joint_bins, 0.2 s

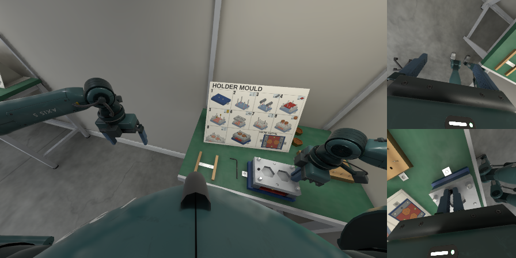R joints 11 89 -34 127 74 -72 157, 301 -371 87, 1 0 -100, -89 45 -1, 9. L joints 80 60 -85 117 -96 89 -123, 400 248 161, 0 0 -100, 0 -100 0, 110. Torso joints 428. Base. Camera 108 1 555, 67 1 -74, 1 -100 0

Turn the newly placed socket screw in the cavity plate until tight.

128 128 128 128 128 128 128 0 128 128 128 128 128 128 128 255 128 128 128 128
